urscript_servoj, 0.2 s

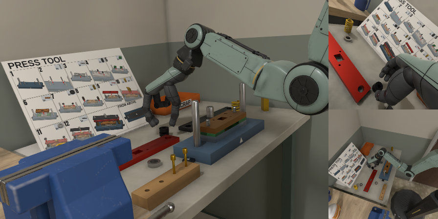R joints -35 15 99 19 -81 -30, 496 390 51, 0 0 -100, 39 92 0, 38, tips 19 28 149, 30 85 150, 8 84 150, -13 48 79. Torso joints 688. Base. Camera -389 382 306, 97 0 -24, -2 -100 -8
servoj([-0.6099, 0.2612, 1.7212, 0.3273, -1.4214, -0.5155])
rq_move(171)
set_thumb([0.019, 0.028, 0.149])
set_index([0.030, 0.085, 0.150])
set_middle([0.008, 0.084, 0.150])
set_ring([-0.013, 0.048, 0.079])
set_torso([0.688])
set_base([0.000, 0.000, 0.0000])

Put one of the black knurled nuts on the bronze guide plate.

servoj([-0.6098, 0.2489, 1.6934, 0.3303, -1.3780, -0.5287])
rq_move(170)
set_middle([0.008, 0.085, 0.150])
set_base([0.000, 0.000, -0.0003])
